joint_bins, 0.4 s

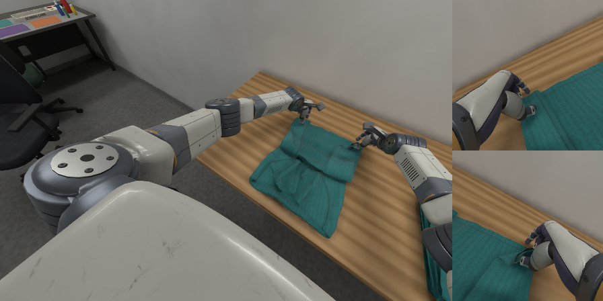R joints 68 9 -77 28 68 -28 25, 815 -109 34, 14 26 -95, 99 1 15, 18, tips 15 24 124, 16 70 125, 6 43 74, -10 40 66, -21 39 59. L joints 66 12 -69 32 58 -30 28, 812 126 33, 15 -26 -96, -99 -2 -15, 18, tips 15 -24 124, 15 -70 126, 7 -43 74, -10 -40 66, -21 -39 59. Torso joints 707. Base. Head 39 54. Camera 107 46 608, 46 37 -81, 63 -78 0

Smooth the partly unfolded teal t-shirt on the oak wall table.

126 128 123 133 108 144 149 0 129 142 124 129 115 124 128 128 126 128 127 126 127 128 126 136 126 123 129 133 115 95 47 128 128 128 128 128 128 128 128 128 128 128 128 128 128 128 128 128 128 128 128 128
